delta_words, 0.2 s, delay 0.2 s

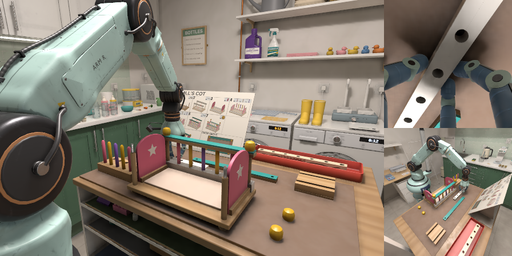R -77 322 821, 0 100 0, 55 0 83, 26, tips 0 -34 147, 13 7 147, -12 7 147. Base. Camera 354, 0 24 97, 100 1 0

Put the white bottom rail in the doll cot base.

R right 0 close 5t500501499i501500500m507496499
